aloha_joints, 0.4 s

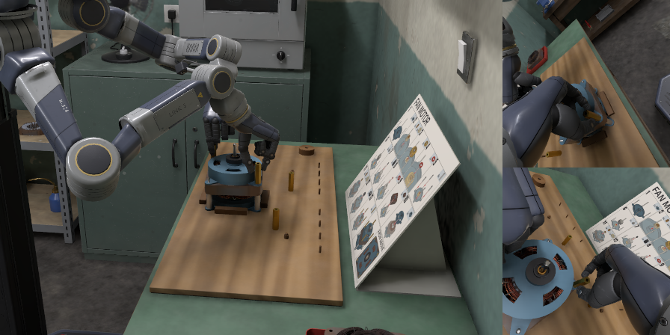R joints 29 52 -66 91 40 -74 15, 545 -53 125, -1 -1 -100, 85 52 -1, 6, tips 15 32 124, 17 63 126, 7 44 65, -10 41 57, -22 41 52. L joints 42 62 -81 96 85 -72 -40, 431 51 125, 0 1 -100, -3 100 0, 7, tips 14 -32 124, 16 -62 126, 6 -44 65, -9 -41 58, -22 -40 52. Torso joints 644. Base. Camera 635 -1277 643, -8 92 -39, 100 9 2
[0.729, 1.076, -1.421, 1.683, 1.484, -1.249, -0.701, 0.07, 0.014, -0.032, 0.124, 0.016, -0.062, 0.126, 0.006, -0.044, 0.065, -0.009, -0.041, 0.058, -0.022, -0.040, 0.052, 0.506, 0.910, -1.159, 1.591, 0.703, -1.287, 0.264, 0.07, 0.015, 0.032, 0.124, 0.017, 0.063, 0.126, 0.007, 0.044, 0.065, -0.010, 0.041, 0.057, -0.022, 0.041, 0.052, 0.644, 0.000, 0.000, 0.000]

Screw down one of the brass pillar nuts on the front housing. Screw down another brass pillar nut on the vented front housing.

[0.788, 0.898, -1.470, 1.988, 0.756, -1.293, 0.331, 0.10, 0.015, -0.030, 0.125, 0.015, -0.063, 0.126, 0.006, -0.045, 0.071, -0.009, -0.039, 0.062, -0.021, -0.039, 0.056, 0.459, 1.054, -1.100, 1.246, 1.361, -1.326, -0.792, 0.09, 0.015, 0.030, 0.124, 0.016, 0.063, 0.125, 0.007, 0.043, 0.069, -0.010, 0.041, 0.061, -0.021, 0.039, 0.057, 0.644, 0.000, 0.000, 0.000]
